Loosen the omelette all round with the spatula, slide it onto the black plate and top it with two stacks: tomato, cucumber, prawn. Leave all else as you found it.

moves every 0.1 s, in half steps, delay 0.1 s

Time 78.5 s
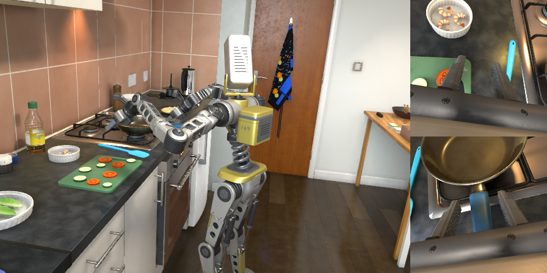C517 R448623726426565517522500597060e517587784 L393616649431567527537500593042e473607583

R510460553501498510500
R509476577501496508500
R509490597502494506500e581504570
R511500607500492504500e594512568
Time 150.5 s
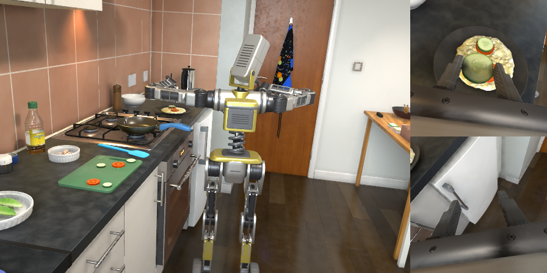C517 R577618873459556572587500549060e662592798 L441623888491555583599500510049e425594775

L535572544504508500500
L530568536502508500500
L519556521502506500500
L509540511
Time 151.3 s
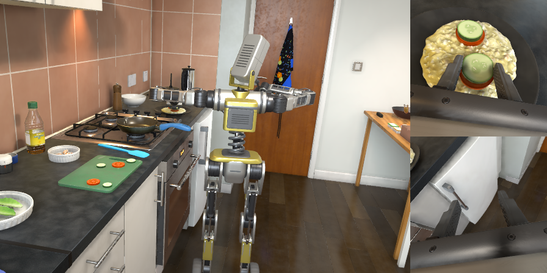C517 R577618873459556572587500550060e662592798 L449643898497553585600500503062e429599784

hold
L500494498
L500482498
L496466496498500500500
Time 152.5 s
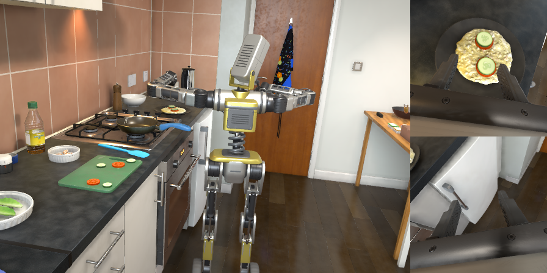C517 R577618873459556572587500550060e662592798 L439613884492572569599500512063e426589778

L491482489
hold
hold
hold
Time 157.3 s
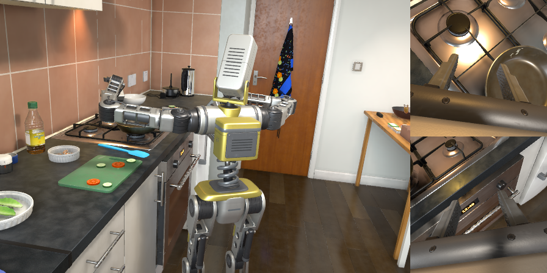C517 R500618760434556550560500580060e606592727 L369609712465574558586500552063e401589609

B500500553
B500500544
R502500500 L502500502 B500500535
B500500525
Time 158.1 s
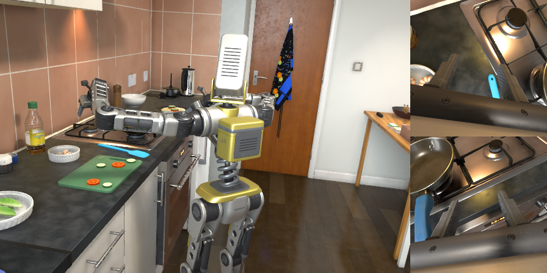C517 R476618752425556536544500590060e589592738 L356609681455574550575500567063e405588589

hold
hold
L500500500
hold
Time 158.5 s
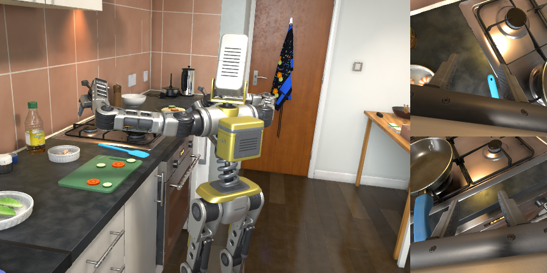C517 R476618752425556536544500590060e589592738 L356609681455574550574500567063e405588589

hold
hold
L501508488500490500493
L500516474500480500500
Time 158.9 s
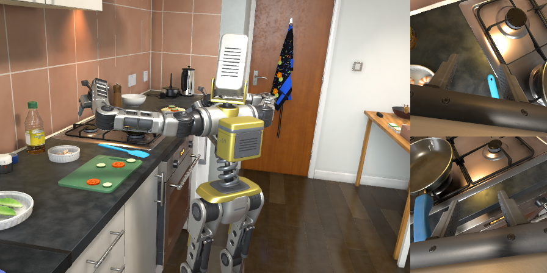C517 R476618752425556536544500590060e589592738 L356609681455574550574500567061e405589588

L501526458500470498500
L502534446498460498500
L502540436498452498500
L503544430498448498500
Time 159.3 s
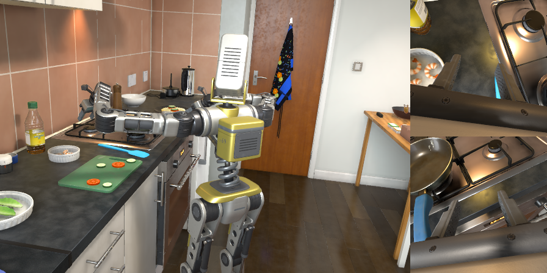C517 R476618752425556536544500590060e589592738 L356616671444575536554500584056e407591583

L503546426498446498500
L503544428500446498500
L505542432500450498500
L504538440498456498500
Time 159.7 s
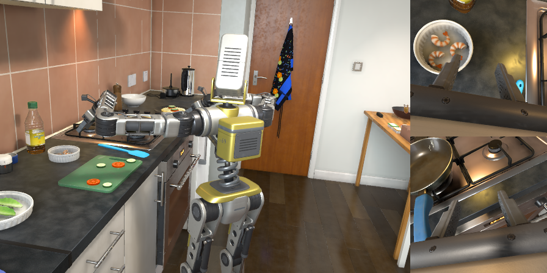C517 R476618752425556536544500590060e589592738 L357625655436576512517499598056e408593578

L503530452498464498500
L502520466500474498500
L503510482500486498500
hold
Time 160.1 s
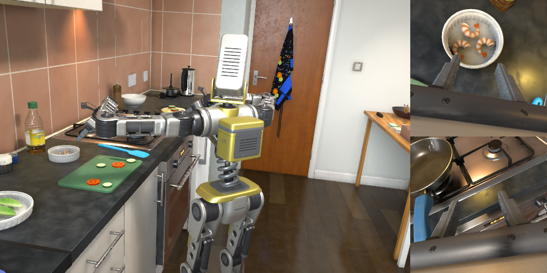C517 R476618752425556536544500590060e589592738 L358631646436577496494500600056e408594578

hold
L500500502
hold
hold
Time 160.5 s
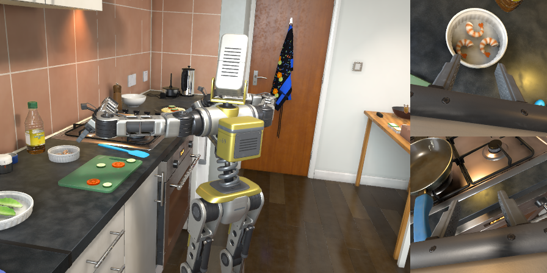C517 R476618752425556536544500590060e589592738 L358631646436577496493500600056e408594578

hold
hold
hold
hold
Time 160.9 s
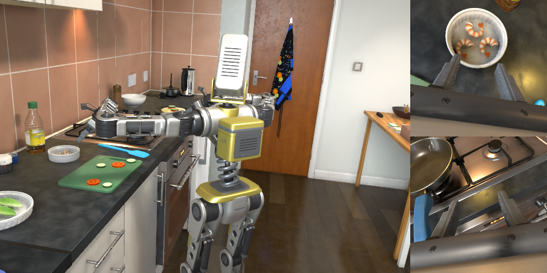C517 R476618752425556536544500590060e589592738 L358631646436577496493500600056e408594578

hold
hold
hold
hold
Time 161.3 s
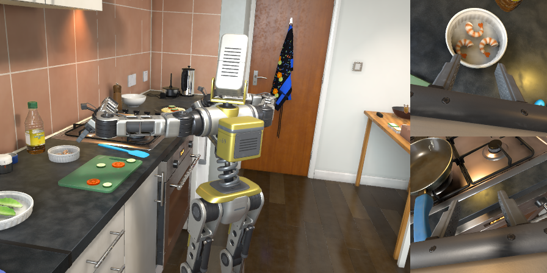C517 R476618752425556536544500590060e589592738 L358631646436577496493500600056e408594578

hold
hold
hold
hold
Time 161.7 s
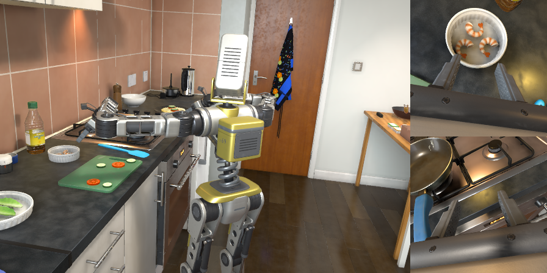C517 R476618752425556536544500590060e589592738 L358631646436577496493500600056e408594578

hold
hold
hold
hold
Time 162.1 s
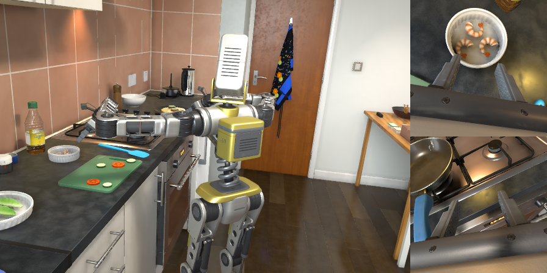C517 R476618752425556536544500590060e589592738 L358631646436577496493500600056e408594578

hold
L486504497500496500500
L470510492500492500500
L455518489500488500500
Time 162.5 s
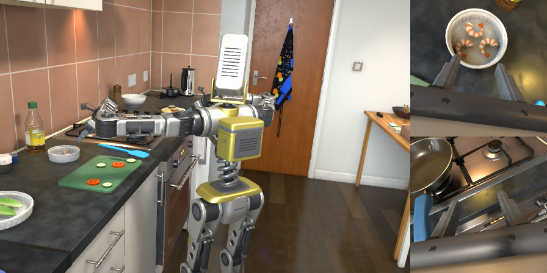C517 R476618752425556536544500590060e589592738 L356632645436577494491500600056e408594579

L443522486500484500500
L437522484500482500500
L437522484500482502500
L441522486500482502500e492496534
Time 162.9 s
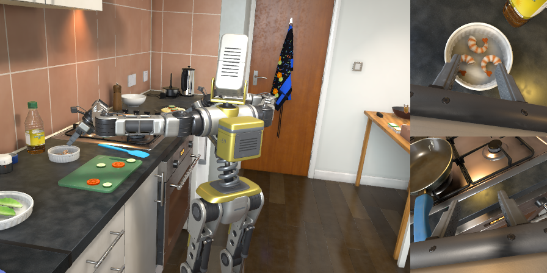C517 R476618752425556536544500590060e589592738 L343636642438577487479500598056e406594584

L445522486500484500500e492496534
L459522491500488500500e494498526
L476524494
L490526497500498502500
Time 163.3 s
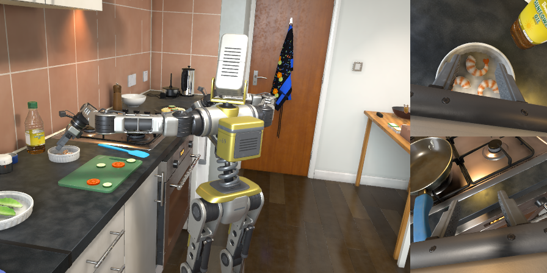C517 R476618752425556536544500590060e589592738 L333641640439577480469500595056e404594590

L496526498
L500526500
L500524500
L500520500
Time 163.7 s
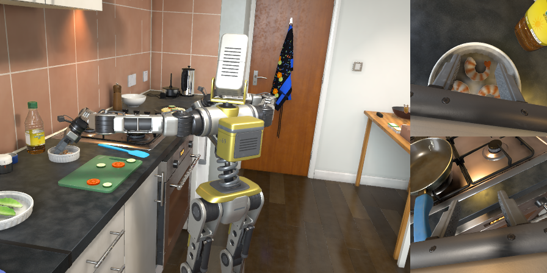C517 R476618752425556536544500590060e589592738 L332647639439576480468500595056e404595590

L500514500
L500508500
hold
hold
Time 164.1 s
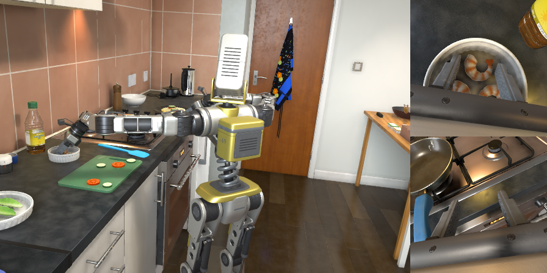C517 R476618752425556536544500590060e589592738 L332650639439576480468500595056e404596590

L502498500500500500497
hold
L500500500500500500497
hold
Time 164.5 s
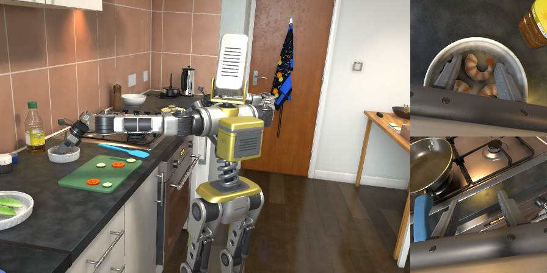C517 R476618752425556536544500590060e589592738 L332649639439576480468500595050e404596590

L500500500500500498497
hold
L500500500500500500497
hold
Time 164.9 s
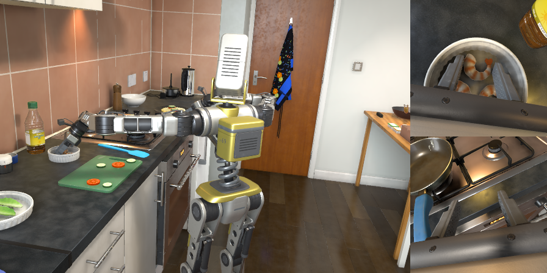C517 R476618752425556536544500590060e589592738 L332649639439577480468500595045e404596590

L500500500500500500497
hold
L500498500
L500488500
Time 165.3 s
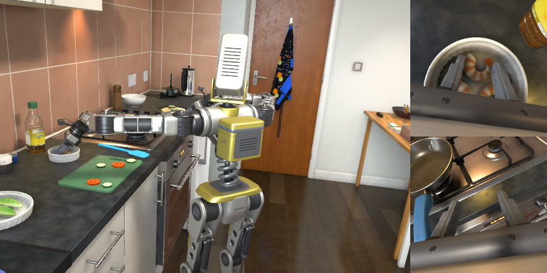C517 R476618752425556536544500590060e589592738 L332649639439577480468500595043e404596590

L500476500
L500464500
L500456500
L500460500
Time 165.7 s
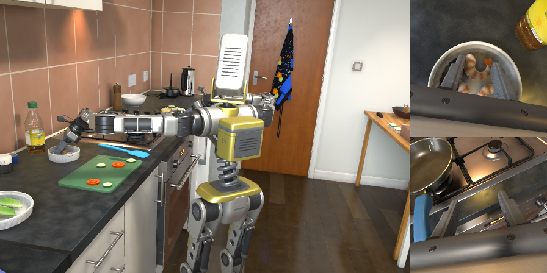C517 R476618752425556536544500590060e589592738 L332643639439577480468500595043e404594590

L500470500
L500484500
hold
hold
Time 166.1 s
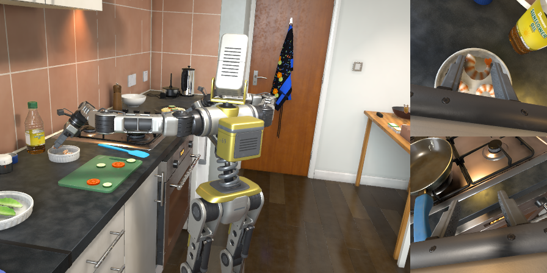C517 R476618752425556536544500590060e589592738 L332638639439577480468500595043e404594589

hold
hold
hold
hold
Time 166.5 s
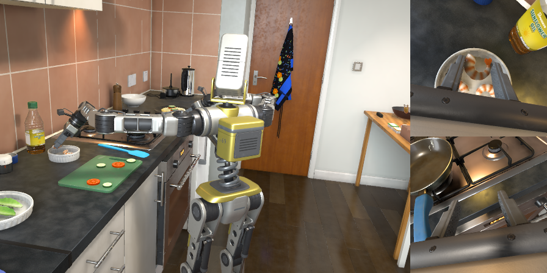C517 R476618752425556536544500590060e589592738 L332638639439577480468500595043e404594589

hold
L513494515500508502500
L530488530502518504500
L547482547504528504500
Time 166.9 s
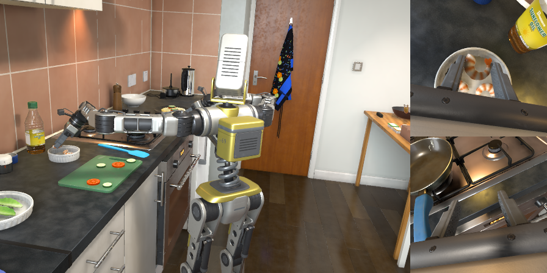C517 R476618752425556536544500590060e589592738 L334637641438576482472500596043e405594588

L560478560504536504500
L571476571504542506500
L579472578503546508500
L581472580504546506500
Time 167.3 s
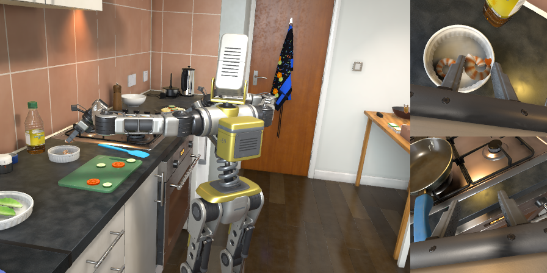C517 R476618752425556536544500590060e589592738 L348632655432573503500496600043e406594584

L583472582506548506500
L583472582506548506500e500492504
L583470580506548506500e499488510
L585470580506548506500e497490516
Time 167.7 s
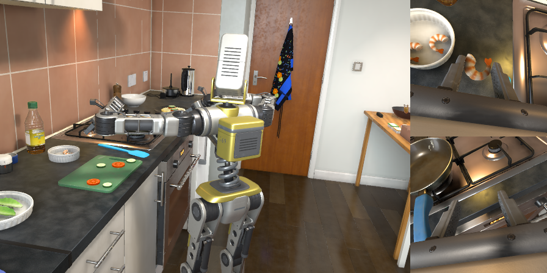C517 R476617752425556536544500590060e589592738 L366626673434569529535494593043e406592585

L587472580503548508500e495492520
L587472580503548508500
L587470578506548506500
L589472578506548506500
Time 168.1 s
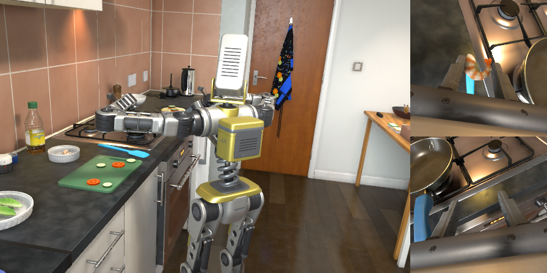C517 R476617752425556536544500590060e589592738 L385620691445564554567495574043e404590591

L589472578506548506500
L589472576504548506500e495486544
L589470574506546506500e497482546
L583472570506544506500e499484548
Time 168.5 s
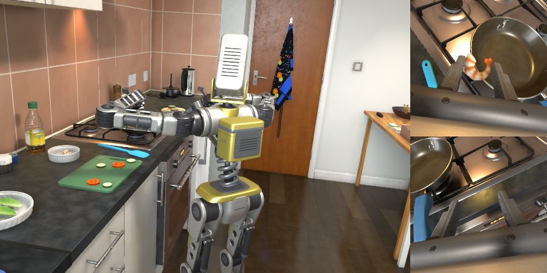C517 R476618752425556536544500590060e589592738 L404613708465560572589497546043e403588600

L574476561504540506500e499490544
L559480548504532504500e501490538
L542486535504522502500
L521492517502512502500
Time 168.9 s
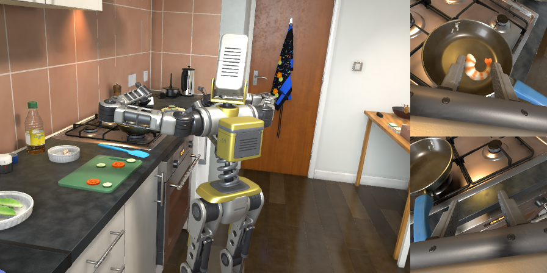C517 R476618752425556536544500590060e589592738 L419609720483556581598500520043e403585609

L508498505
hold
hold
hold
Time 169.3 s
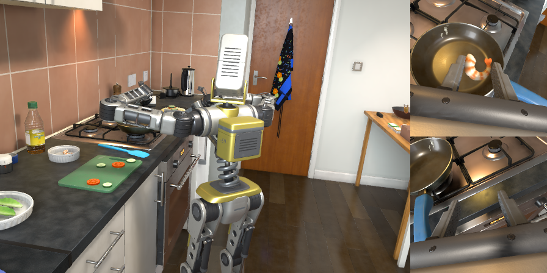C517 R476618752425556536544500590060e589592738 L421608721486556582599500517043e403585609

B500500503
B500500508
B500500514
B500500520
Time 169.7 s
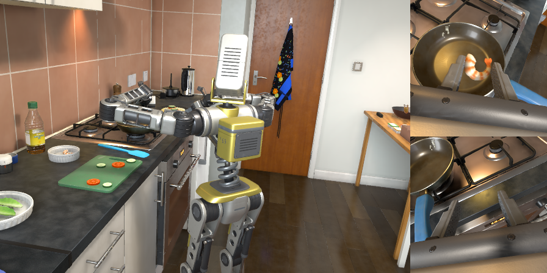C517 R474618751425556535543500590060e586592739 L419608720484556581598500519043e404585606

L498500498 B500500527
R498500498 B500500533
B500500538
B500500542
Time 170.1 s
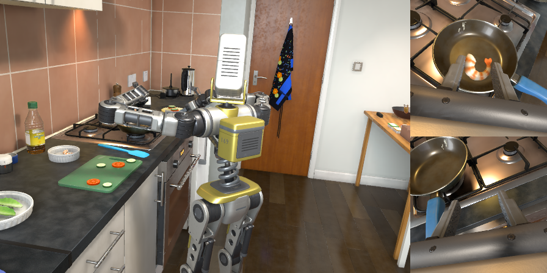C517 R463618746422556528535500594060e575592744 L411608709477556580596500527043e406585594

L500500500 B500500548
B500500553
R498500500 B500500557
B500500561
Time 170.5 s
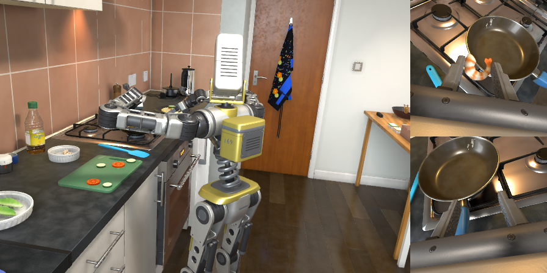C517 R446618734419556516520500598060e556592749 L400608690466556575591500541043e412585575

L500500500500498500500 B500500566
B500500570
L500500498 B500500573
B500500576
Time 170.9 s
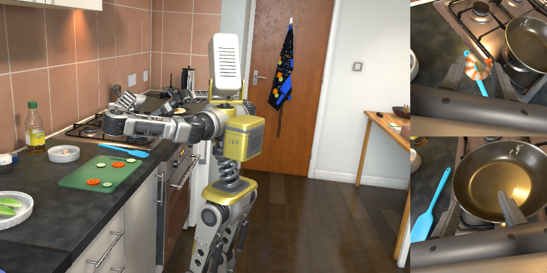C517 R425618715417556500500500600060e529592751 L389608662451556567580500559043e426585551

R500500498 B500500578
L500500500 B500500580
B500500582
B500500584
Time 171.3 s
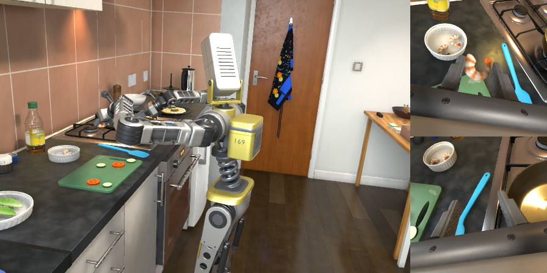C517 R407618686420556480476500597060e498592747 L385608627436556553564500577043e447585528

B499500585
B499500585
B500500585
B500500585
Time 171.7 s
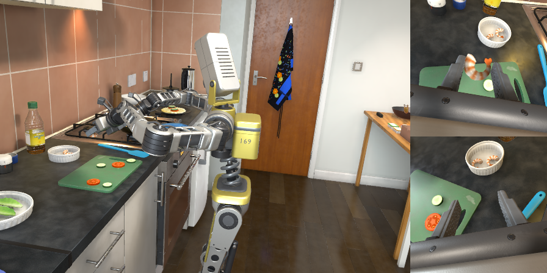C517 R395618652427556460452500588060e468592735 L389608590425556535542500591043e475585509

B500500584
B500500583
B500500581
B500500579
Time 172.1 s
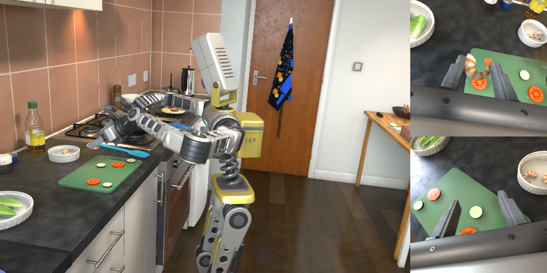C517 R393618617440556443431500573060e443592715 L403608555418556514518500598043e506585499

L500500500 B500500577
B500500574
B500500571
B500500567
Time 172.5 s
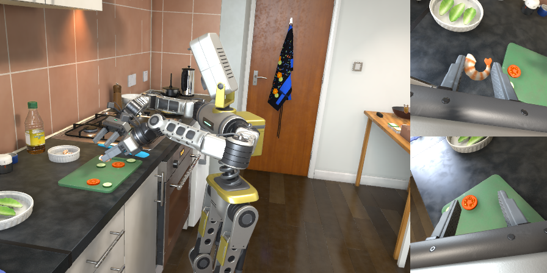C517 R398618586455556431416500555060e425592693 L422608527417556495495500600043e535585496

B500500564
B500500559
R500498502 B500500555
L498500502 B500500550
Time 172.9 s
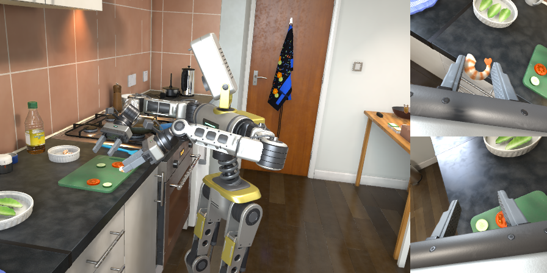C517 R408618561469556423408500538060e414592673 L443608508420556480476500597043e558585499

B500500545
B500500539
B500500534
B500500529
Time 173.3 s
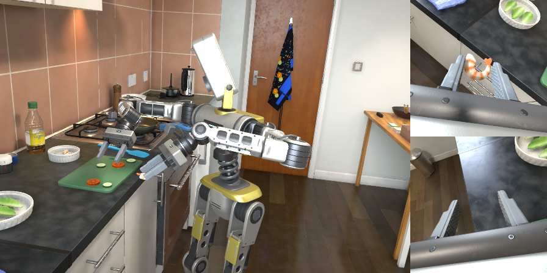C517 R418617546479556420403500526060e409592658 L459608498423556469463500593043e573585504

R498500502 B500500523
B500500516
L498500502500502500500 B500500510
B500500505
